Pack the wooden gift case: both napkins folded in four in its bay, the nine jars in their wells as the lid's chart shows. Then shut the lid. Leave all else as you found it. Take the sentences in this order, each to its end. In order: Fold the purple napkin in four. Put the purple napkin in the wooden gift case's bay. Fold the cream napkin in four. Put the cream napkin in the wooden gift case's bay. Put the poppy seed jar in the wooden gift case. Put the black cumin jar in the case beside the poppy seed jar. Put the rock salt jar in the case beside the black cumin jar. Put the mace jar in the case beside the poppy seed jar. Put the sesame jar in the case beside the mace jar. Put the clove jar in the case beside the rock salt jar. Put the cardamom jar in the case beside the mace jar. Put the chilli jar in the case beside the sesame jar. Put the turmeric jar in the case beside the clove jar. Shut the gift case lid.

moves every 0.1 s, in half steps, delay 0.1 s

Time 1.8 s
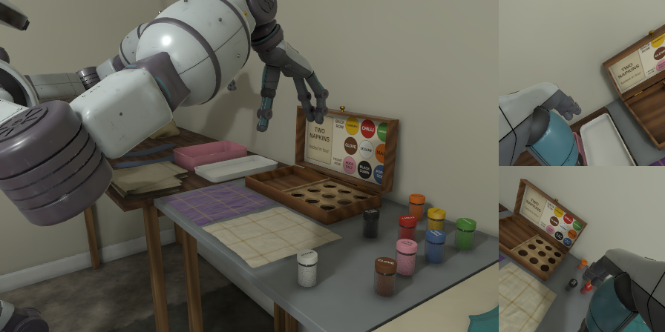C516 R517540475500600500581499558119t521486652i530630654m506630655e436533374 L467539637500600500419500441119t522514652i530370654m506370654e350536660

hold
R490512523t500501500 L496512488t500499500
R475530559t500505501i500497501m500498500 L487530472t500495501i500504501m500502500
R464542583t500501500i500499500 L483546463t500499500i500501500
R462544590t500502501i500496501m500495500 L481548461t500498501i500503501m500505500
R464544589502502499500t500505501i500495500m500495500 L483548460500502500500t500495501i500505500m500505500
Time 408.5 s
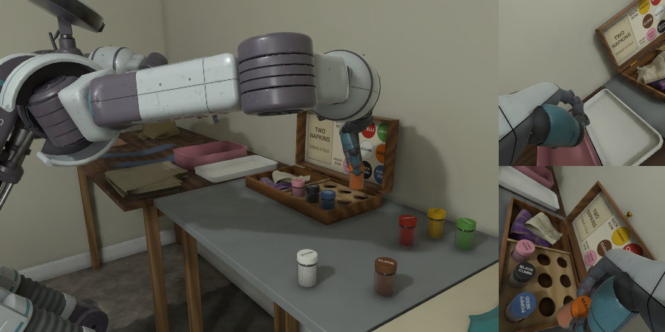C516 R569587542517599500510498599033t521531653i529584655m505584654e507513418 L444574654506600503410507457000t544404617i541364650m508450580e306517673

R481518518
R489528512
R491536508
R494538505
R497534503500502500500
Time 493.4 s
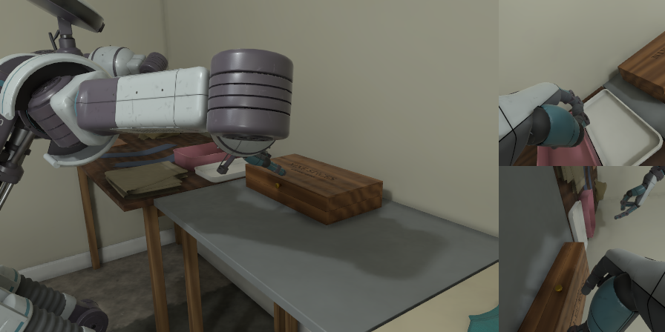C516 R514586547572564528465497594038t522518653i522598655m509555593e495518398 L444574654507600503410507457000t544404617i541364650m508450580e306517673

R528466455494510518500t500496500i500504500
R532464451494510518500t500499500i500501500
R536464445492512519500t500496500i500504500
R537464444492512519500t500499500i500501500
R542464443491512518500t500495500i500504500
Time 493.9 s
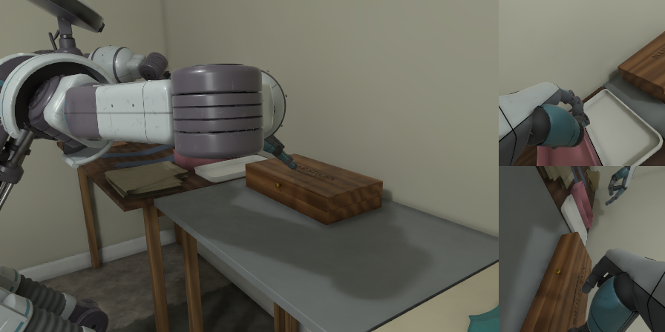C516 R522577533562576518474498597044t522514653i522602655m509555593e484524386 L444574654507600503410507457000t544404617i541364650m508450580e306517673

R545464441491512518500t500498500i500502500
R548464435493512516500t500495500i500505500
R546466437493510516500t500493500i500507500
R531478459494506512500t500490500i500509500
R513492484t500490500i500510500
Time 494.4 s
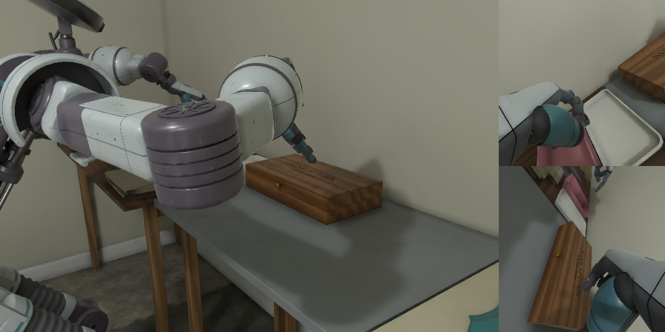C516 R531569518553584510482500598055t522507653i521609655m509555593e479533381 L444574654507600503410507457000t544404617i541364650m508450580e306517673

Rt500489500i500510500
Rt500489500i500508500
Rt500490499i500510498
Rt500492498i500508498
hold
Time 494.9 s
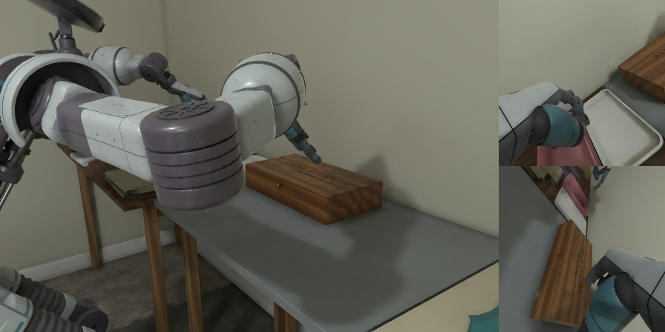C516 R532569517552585509483500598081t522489653i521626654m509555593e478533381 L444574654506600503410507457000t544404617i541364650m508450580e306517673

hold
hold
Lt500501502i499501500
Lt499514516i497502501m500501510
Lt494545534i494503502m499492541
Lt487579535i492505503m499461565
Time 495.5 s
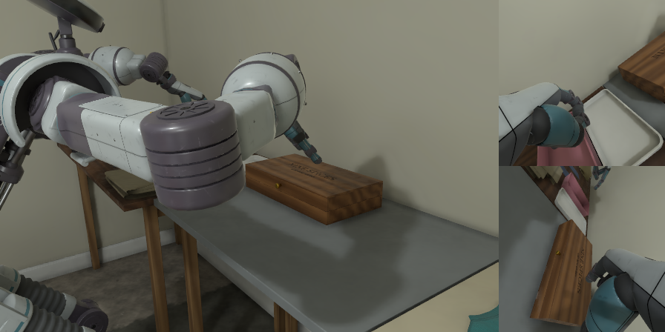C516 R532569517552585509483501598086t521486652i521629653m509555593e478533381 L444574654506600503410507457000t543413627i538365650m508452588e306517673

Lt483589518i493506503m499422558
Lt484558504i496504502m499431530
Lt490532496
Lt495514496i499500500m499486499
Lm500495499
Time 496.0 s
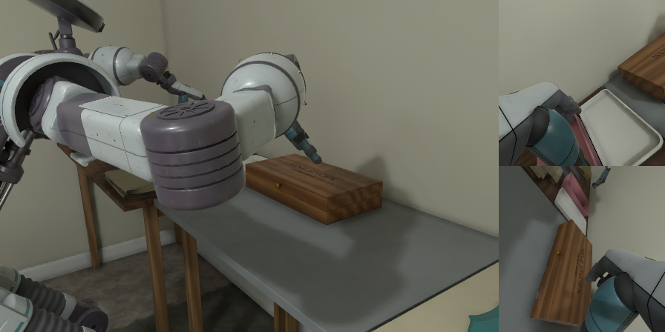C516 R532569517552585509483501598086t521486652i521629653m509555593e478533381 L444574654506600503410507457116t523509653i530370654m506373655e306517673

hold
hold
hold
hold
hold
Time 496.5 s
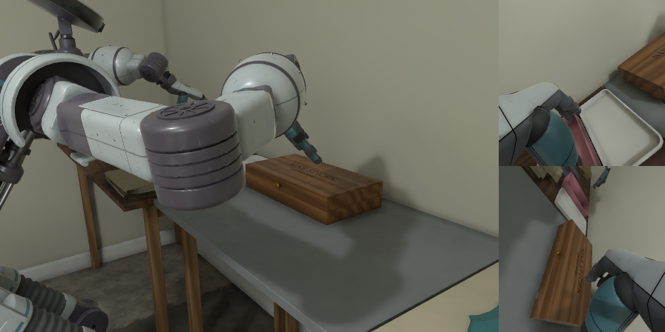C516 R532569517552585509483501598086t521486652i521629653m509555593e478533381 L444574654506600503410507457119t522514652i530370653m506370654e306517673

hold
hold
hold
hold
hold
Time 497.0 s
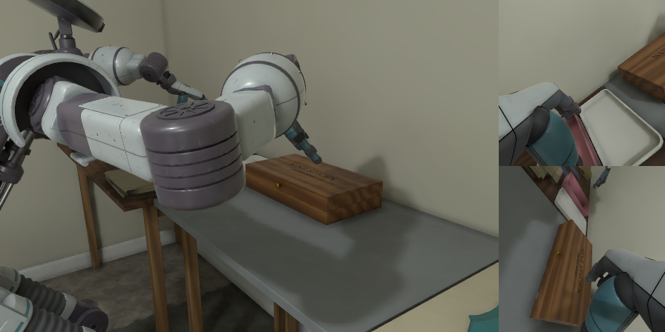C516 R532569517552585509483501598086t521486652i521629653m509555593e478533381 L444574654506600503410507457119t522514652i530370653m506370654e306517673

done
